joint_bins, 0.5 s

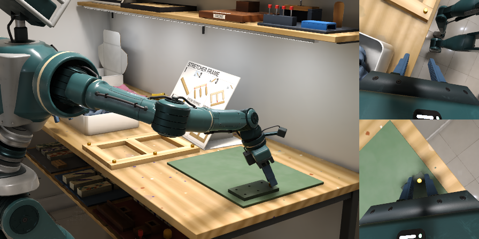R joints 62 72 -74 78 -115 61 49, 517 -565 845, 34 -26 -91, -60 -80 0, 28. L joints 11 88 -24 125 -77 67 -60, 322 293 889, 0 -42 -91, -100 -1 0, 50. Torso joints 368. Base. Camera -669 -1429 1445, 66 70 -28, 73 -68 1

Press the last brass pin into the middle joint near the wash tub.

127 127 128 126 129 127 127 1 128 128 128 128 128 128 128 115 128 128 128 128
